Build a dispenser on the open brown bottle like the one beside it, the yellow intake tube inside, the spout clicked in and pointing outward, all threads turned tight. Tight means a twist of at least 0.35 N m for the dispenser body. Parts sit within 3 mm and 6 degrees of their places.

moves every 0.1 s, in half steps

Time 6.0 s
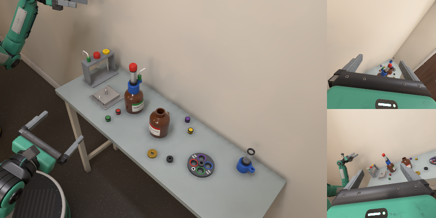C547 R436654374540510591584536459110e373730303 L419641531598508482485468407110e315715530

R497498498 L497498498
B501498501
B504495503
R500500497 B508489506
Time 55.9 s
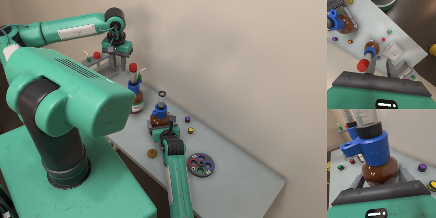C547 R506730447477535591597500524089e528731306 L461682475500600500404500528030e370642454

L417512575500448500500
L419512577502448501500
L422514579502448501500e473494480
L423516580500448500500e482502487
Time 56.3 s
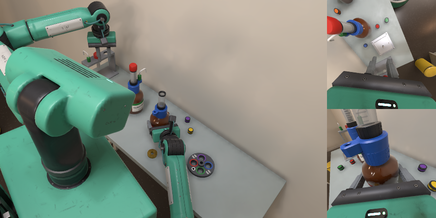C547 R506730447477535591597500524089e528731306 L442686494500600499401500484030e362639448

L425516581500448500500
L427516583502450501500
L429516582502452501500
L437516578503454500500
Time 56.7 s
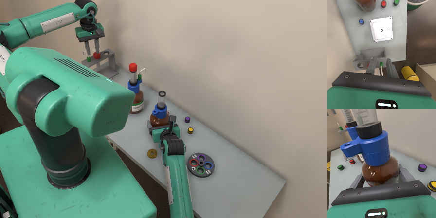C547 R506730447477535591597500524089e528731306 L427690512500600499414500449030e360639447

L450514565503462500500
L464510545502472501500
L481504526502484501500
L493500510
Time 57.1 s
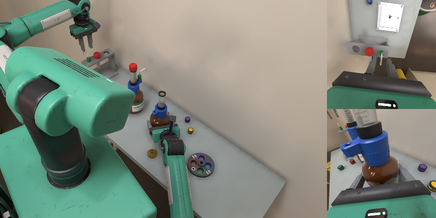C547 R506730447477535591597500524089e528731306 L419693523500600499427500432030e362640448

hold
hold
L500496497500500500500
hold
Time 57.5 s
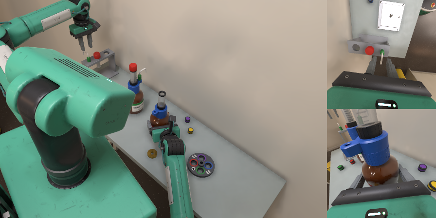C547 R506730447477535591597500524089e528731306 L418693524500600500427500431030e362640448

hold
hold
L501510496
L500526493
L499544492
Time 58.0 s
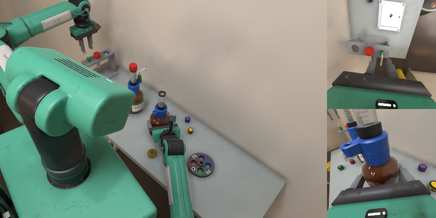C547 R506730447477535591597500524089e528731306 L419696523500600500427500431030e362640448

L500554493
L500552493
L501542496
L500530497
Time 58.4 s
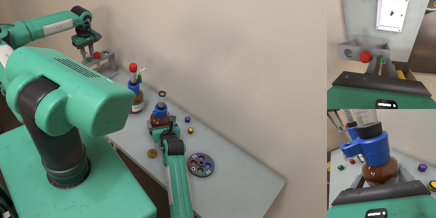C547 R506730447477535591597500524089e528731306 L419707522500600499427500431030e362640449

L500520497
L498510496
hold
hold
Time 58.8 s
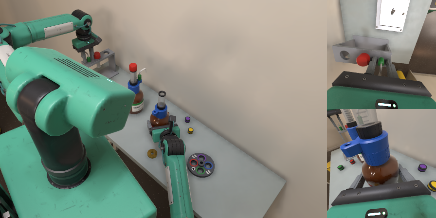C547 R506730447477535591597500524089e528731306 L419710522500600499427500431030e363640449

L501496498502500501470
hold
hold
hold
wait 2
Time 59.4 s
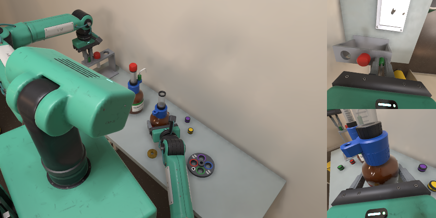C547 R506730447477535591597500524089e528731306 L419710522500600500427500431015e363640449

L500484497
L500468497501498498500
L503458492501496498500
L509458484500494500500
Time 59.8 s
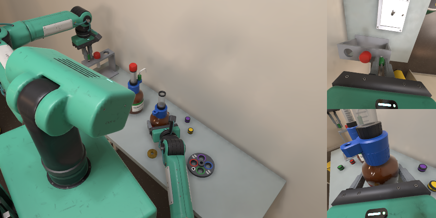C547 R506730447477535591597500524089e528731306 L419705522500600501429501430015e362639448

L528464466500484500500
L546470447498472499500
L559478434498466499500e497506500
L562484429498464499500
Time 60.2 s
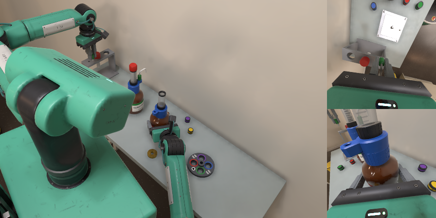C547 R506730447477535591597500524089e528731306 L427699513500600500442500419015e361639447

L563488427498464499500
L563490427498462499500
L565490426500462500500
L565488426500462500500
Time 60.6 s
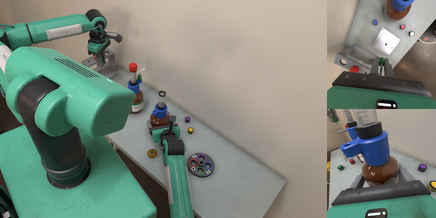C547 R506730447477535591597500524089e528731306 L441697498500600500466500406015e362639448

L563490427498462499500
L562492429498462499500
L563492427498462499500
L563494427498462499500
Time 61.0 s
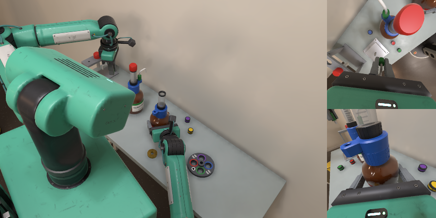C547 R506730447477535591597500524089e528731306 L454695483500600500493500400015e366641452

L563494427498462499500
L563494427500462500500
L562494426500462500500
L562496426498462499500
